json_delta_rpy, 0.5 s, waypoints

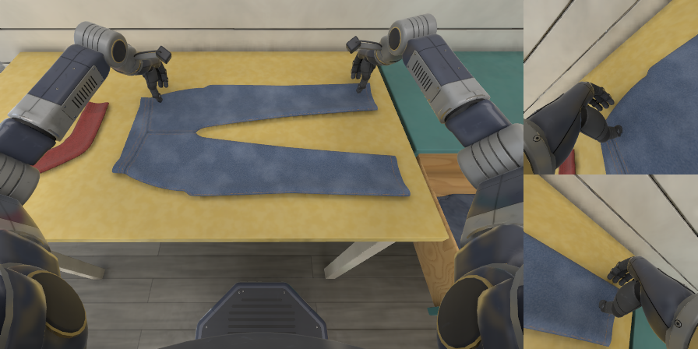R 728 -291 843, 4 0 -100, 100 0 4, 46, tips 15 16 124, 21 78 126, 4 77 125, -12 78 122, -28 80 109. L 683 294 846, 3 0 -100, -100 0 -3, 46, tips 15 -17 125, 21 -78 126, 4 -77 125, -12 -78 122, -28 -80 109. Base. Head 0 58. Camera 104 0 1312, 53 0 -85, 0 -100 0

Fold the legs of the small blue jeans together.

{"right": {"position": {"x": -0.6, "y": 0.6, "z": -1.7}, "grip": 0.49, "thumb": {"thumb_x": 0.3, "thumb_y": 0.0, "thumb_z": 0.5}, "index": {"index_x": 0.0, "index_y": 0.2, "index_z": 0.0}, "middle": {"middle_x": 0.0, "middle_y": -0.1, "middle_z": 0.4}, "ring": {"ring_x": 0.0, "ring_y": -0.2, "ring_z": 0.0}, "little": {"little_x": -0.3, "little_y": 0.8, "little_z": -0.2}}, "left": {"position": {"x": -0.1, "y": 0.1, "z": -4.0}, "rotation": {"roll": 0.0, "pitch": -0.1, "yaw": 0.0}, "thumb": {"thumb_x": -0.4, "thumb_y": 0.6, "thumb_z": 0.4}, "index": {"index_x": 0.0, "index_y": -0.2, "index_z": 0.0}, "middle": {"middle_x": 0.0, "middle_y": 0.1, "middle_z": 0.4}, "ring": {"ring_x": -0.1, "ring_y": -0.5, "ring_z": -0.1}}, "head": {"pan": -0.1, "tilt": 0.0}}
